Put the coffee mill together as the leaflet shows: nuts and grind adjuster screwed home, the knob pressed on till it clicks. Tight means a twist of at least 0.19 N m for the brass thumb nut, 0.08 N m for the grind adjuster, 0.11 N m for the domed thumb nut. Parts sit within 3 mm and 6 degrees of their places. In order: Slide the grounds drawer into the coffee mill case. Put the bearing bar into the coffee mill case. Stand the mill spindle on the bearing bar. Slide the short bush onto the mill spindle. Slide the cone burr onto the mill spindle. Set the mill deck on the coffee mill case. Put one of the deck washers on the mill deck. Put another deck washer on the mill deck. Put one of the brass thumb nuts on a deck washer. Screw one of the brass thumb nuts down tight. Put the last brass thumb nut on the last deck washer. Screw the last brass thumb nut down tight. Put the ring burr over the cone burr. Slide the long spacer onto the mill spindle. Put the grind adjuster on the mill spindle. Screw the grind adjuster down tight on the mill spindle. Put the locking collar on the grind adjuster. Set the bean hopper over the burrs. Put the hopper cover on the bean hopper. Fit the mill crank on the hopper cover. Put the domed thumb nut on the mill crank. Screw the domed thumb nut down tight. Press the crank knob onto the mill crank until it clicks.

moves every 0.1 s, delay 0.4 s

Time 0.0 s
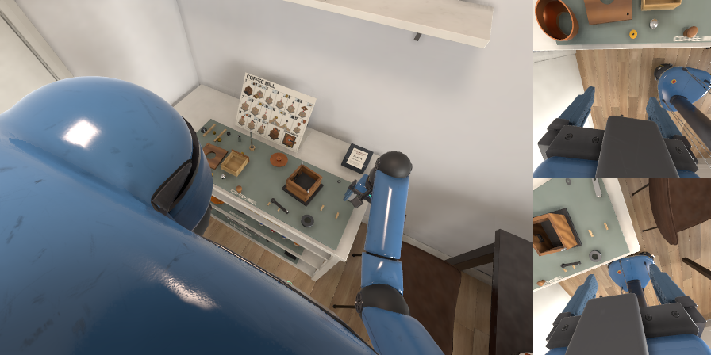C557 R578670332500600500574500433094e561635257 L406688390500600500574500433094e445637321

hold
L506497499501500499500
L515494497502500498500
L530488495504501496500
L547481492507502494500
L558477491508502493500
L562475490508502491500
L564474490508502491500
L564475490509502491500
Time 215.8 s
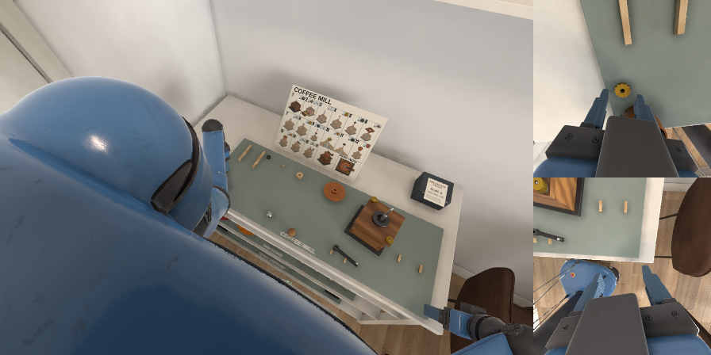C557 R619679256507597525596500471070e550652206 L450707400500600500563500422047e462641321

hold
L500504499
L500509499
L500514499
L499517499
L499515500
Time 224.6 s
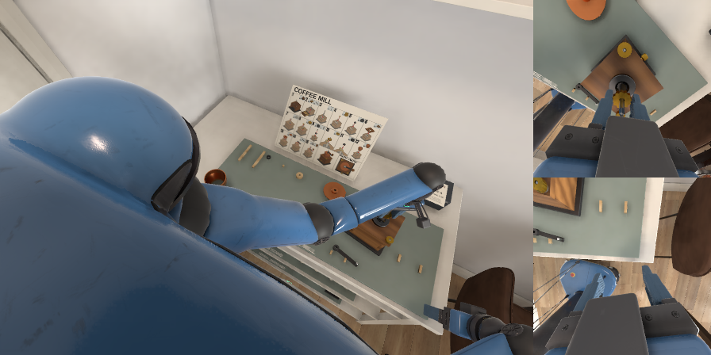C557 R619679256507597525596500471070e550652206 L602677329500600500597500475033e528627301

L500501500500558500500
L500501500500557500500
L500501500500557500500
L500501500500558500500
L500501500500558500500
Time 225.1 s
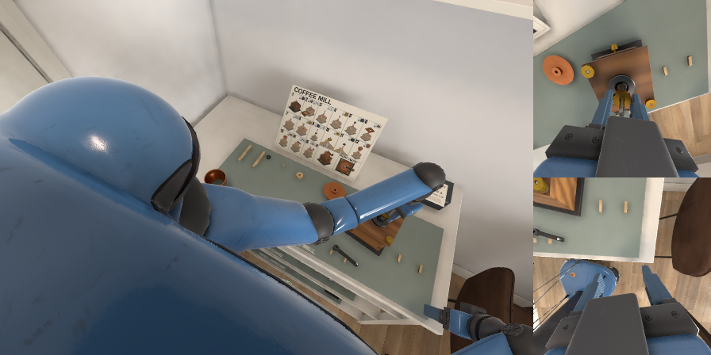C557 R619679256507597525596500471070e550652206 L602678329500600500520500402033e528627301

L500501500500557500500
L500501500500557500500
L500501500500558500500
L500501500500558500500
L500501500500557500500
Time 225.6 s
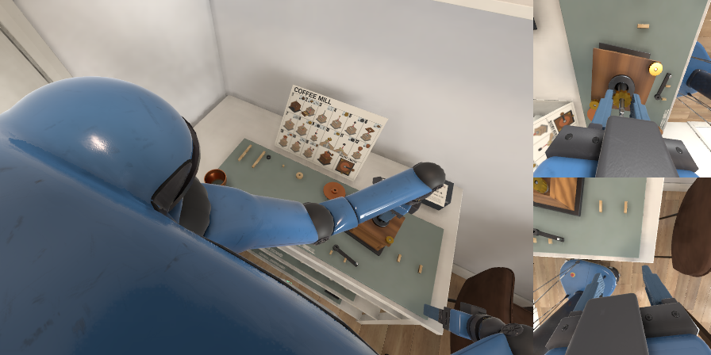C557 R619679256507597525596500471070e550652206 L602678329500600500421500438033e528626301

L500501500500557500500
L500501500500557499500
L500501499500553499500
L500501499500533500500
L500501500500511500500
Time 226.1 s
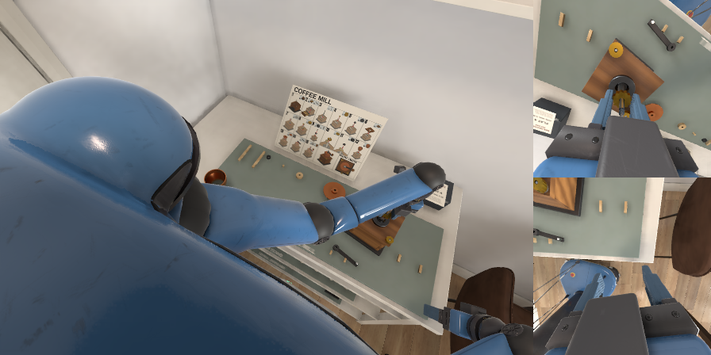C557 R619679256507597525596500471070e550652206 L602678329500600500410500543033e528626301

L500501500500502500500
hold
R500500502500500500481 L500501500500500500510
R500500509503498499500 L500501500500499500509
R499500520507496498500 L500501500500495500500
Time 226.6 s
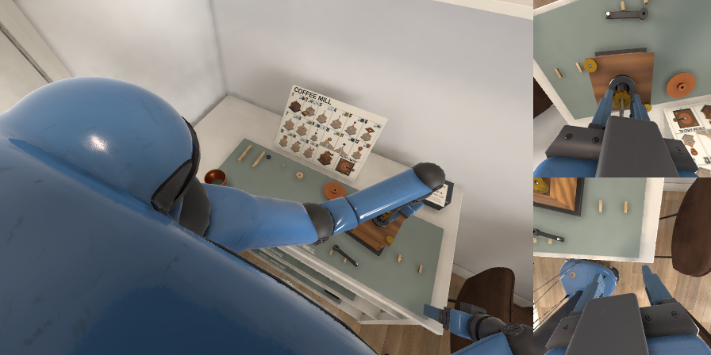C557 R619679256507597525596500471070e550652206 L602678329500600500443500582033e528627301

R496501537513494496500 L500500499500475500500
R493501553519491495500 L500499499500453500500
R489499562523489496500 L500498500500444500500
R486498565525489496500 L500499500500443500500
R482498565527489497500 L500500500500443500500
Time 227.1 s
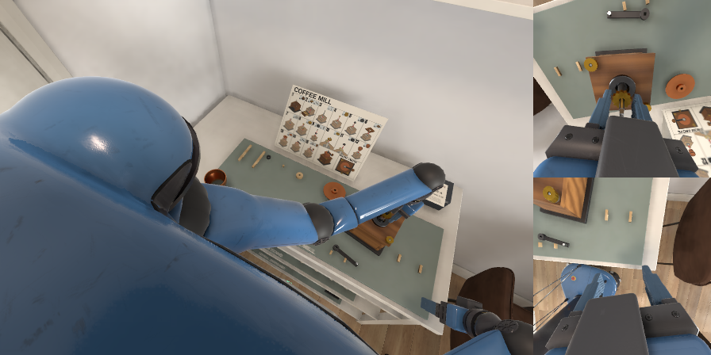C557 R619679266509593536597500477057e549652206 L602678329500600500430500572042e528627301

R479498562527488498500 L500500500500443500500
R479499555525489499500 L500500500500443500500
R481500545521491500500 L499500500500443500500
R486501530515494501500 L499499500500443500500
R492502516509496500500 L500499500500443500500
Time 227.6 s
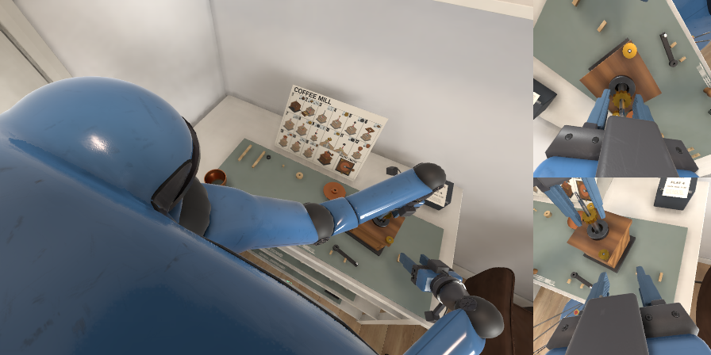C557 R610679301501567575600500498051e549652206 L602678329500600500404500471042e528626301

R496501507504498500500 L500500500500443500500
L500500499500443500500
L500500499500443500500
L500500500500443500500
L500499500500443500500
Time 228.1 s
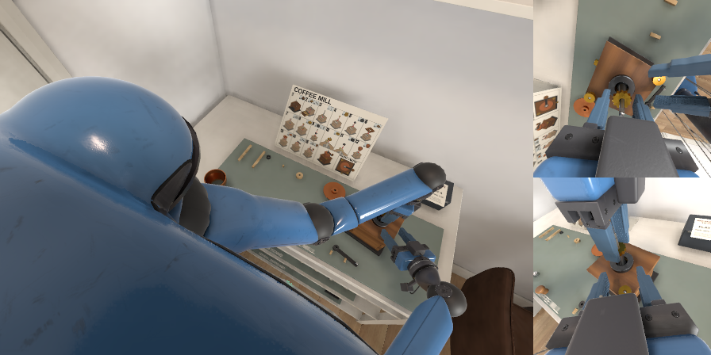C557 R603680315492547588600500509051e551652208 L602678329500600500483500401042e528626300

L500499500500443500500
L500500500500443500500
L500500500500442500500
L500500500500443500500
L499500500500443499500
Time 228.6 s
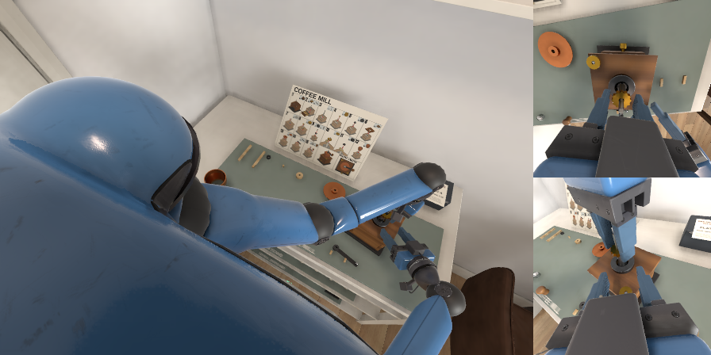C557 R603680315492547588600500509051e551652208 L602678329500600500574500432042e528626301

L499499500500443499500
L500499500500443500500
L500499500500443500500
L500500500500443500500
L500500500500443500500
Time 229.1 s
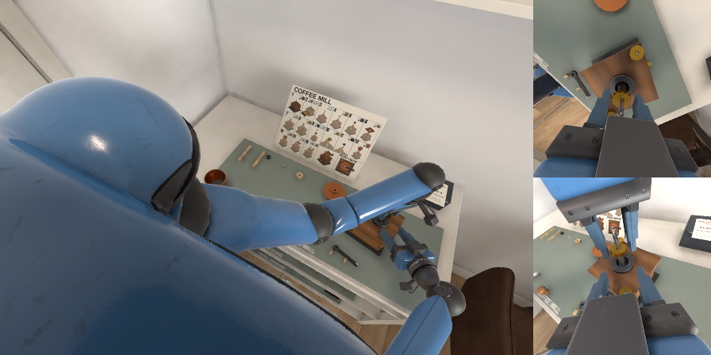C557 R603680315492547588600500509051e551652208 L602678329500600500589500546042e527627301

L500500500500447500479
L500500499500467500500
hold
hold
L500499500500500500500
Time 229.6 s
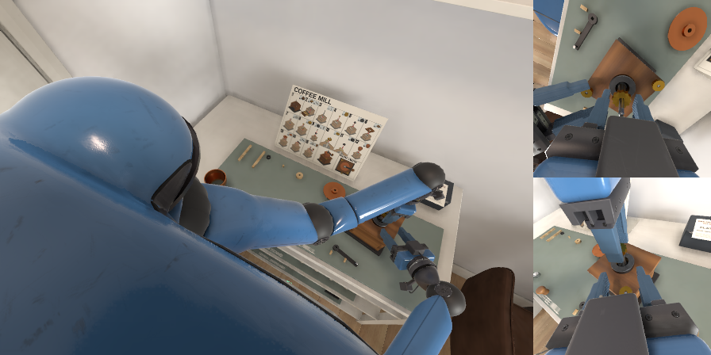C557 R603680315492547588600500509051e551652208 L602678329500600500501500600042e527627301

hold
L500500500500504500500
L500501500500525500500
L499501500500547500500
L499501500500555500500
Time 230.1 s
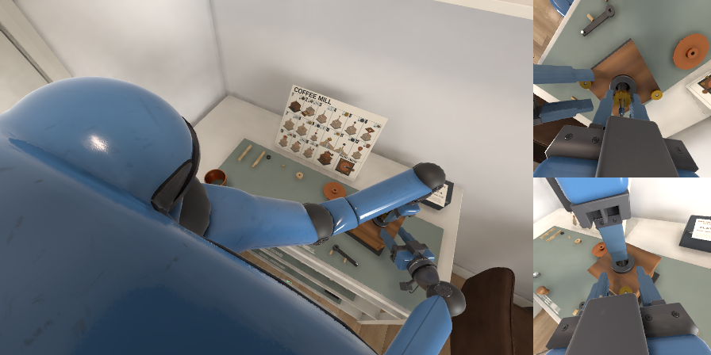C557 R603680315492547588600500509051e551652208 L602678329500600500491500600032e528627300

L500501500500556500500
L500501500500557500500
L500501500500558500500
L500501500500557500500
L500501500500557500500
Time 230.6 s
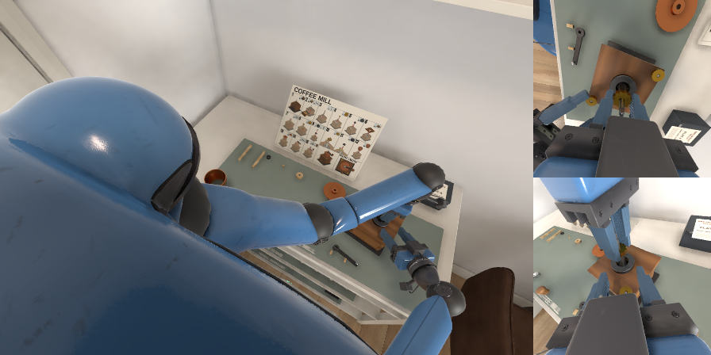C557 R603680315492547588600500509051e551652208 L602678329500600500566500575032e528627301

L500501500500557500500
L500501500500557500500
L500501500500557500500
L500501500500557500500
L500502500500558500500
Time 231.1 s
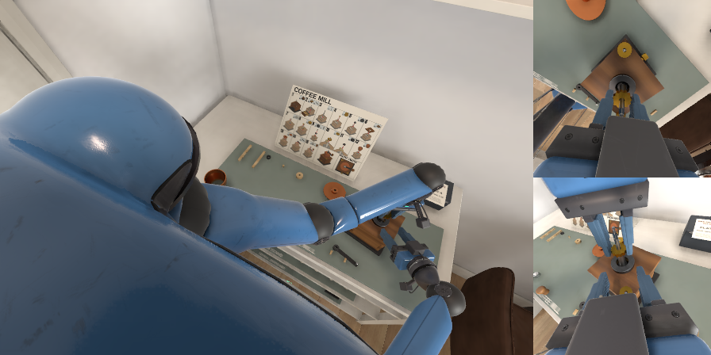C557 R603680315492547588600500509051e551652208 L602678329500600500596500474032e528626301

L500502500499558500500
L500502500499557500500
L500502500500557500500
L500502500500557500500
L500502500500557500500
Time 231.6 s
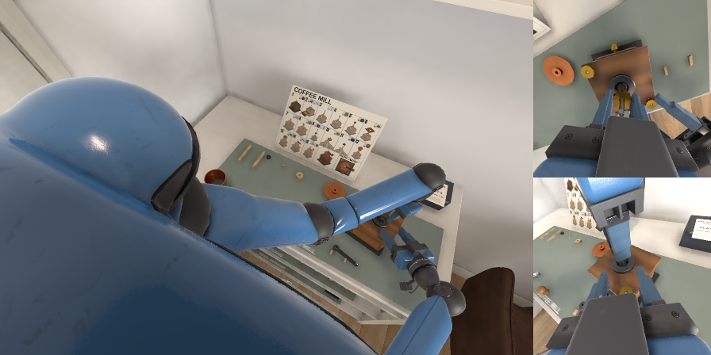C557 R603680315492547588600500509051e551652208 L602678329500600500530500405032e528627301

L500502500500557500500
L500502500500557500500
L500502500500557500500
L500502500500557500500
L500502499500557500500
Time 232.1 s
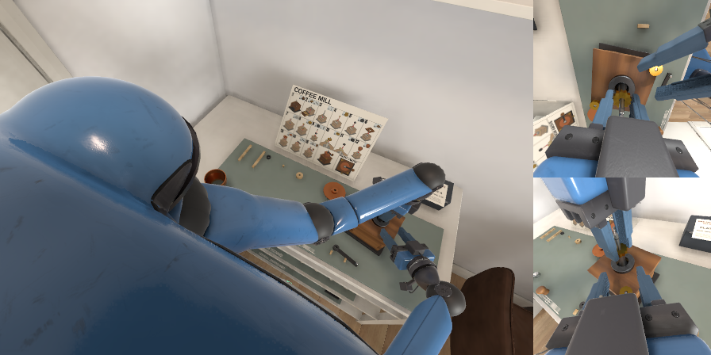C557 R603680315492547588600500509051e551652208 L602678329500600500421500439032e528626301

L500502499500557500500
L500502500500558500500
L500502500500554500500
L499501500500532500500
L499501500500511500500
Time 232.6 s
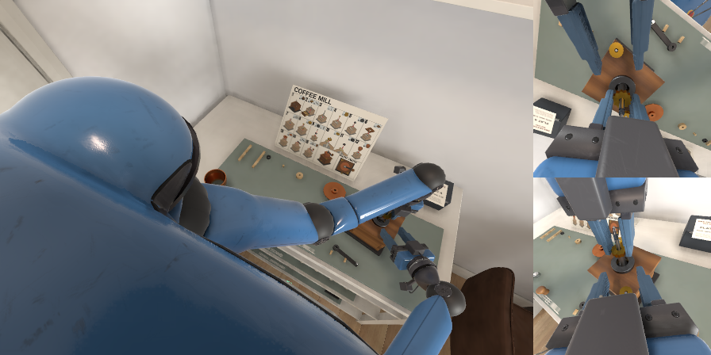C557 R603680315492547588600500509051e551652208 L602678329500600500406500533032e528626301

hold
hold
L500501500500499500510
hold
hold
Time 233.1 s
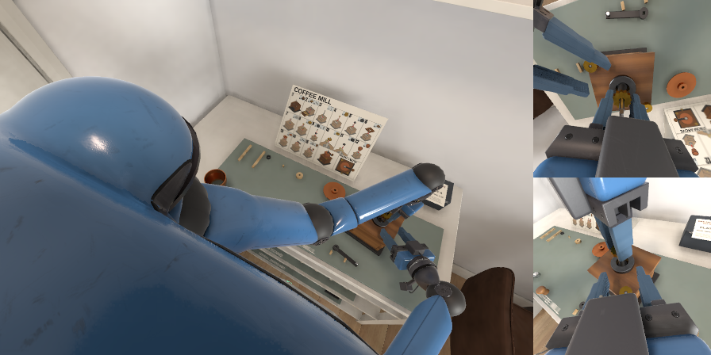C557 R603680315492547588600500509051e551652208 L602678329500600500443500583032e528627301

hold
hold
L500497500500498500500
L500493500500496500476
L500486500500492500500
L500481500500488500500
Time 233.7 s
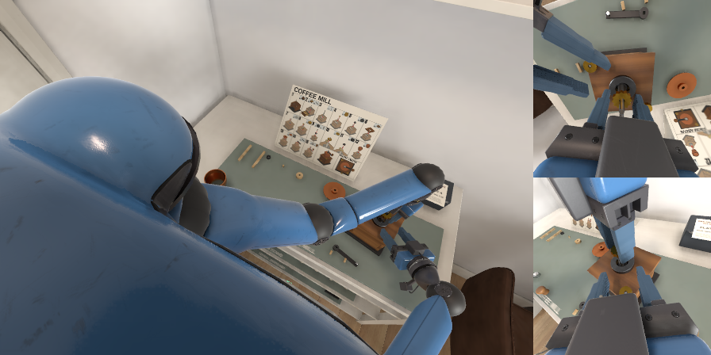C557 R603680315492547588600500509051e551652208 L602678329500600500443500582042e527627300

R500499504 L500482499500488500500
R499499509 L499487499500490500500
R498500516 L500493500
R498501521
R498500523
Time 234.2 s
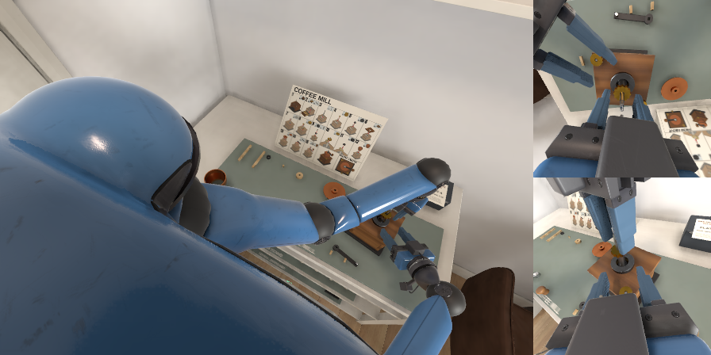C557 R603680316492547588600500509051e551652208 L602671329500600500430500572029e528626301

R497500522
R498499516
R499499509500500500470 L499499500500499500482
R500499504
L500500500500500500500
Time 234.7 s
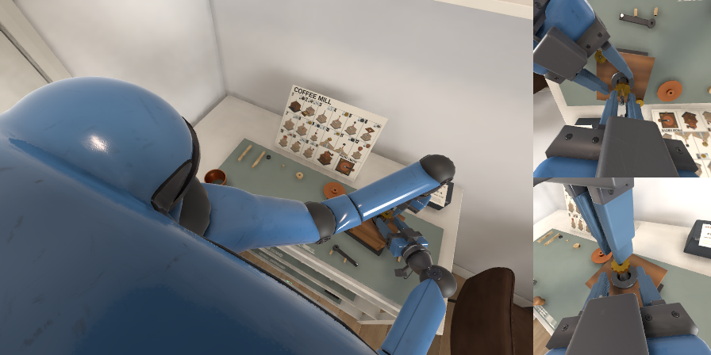C557 R602680327492547588600500509051e556651214 L602669329500600500427500568018e529626301

hold
hold
hold
L500500499500496500500
L500500499500476500500
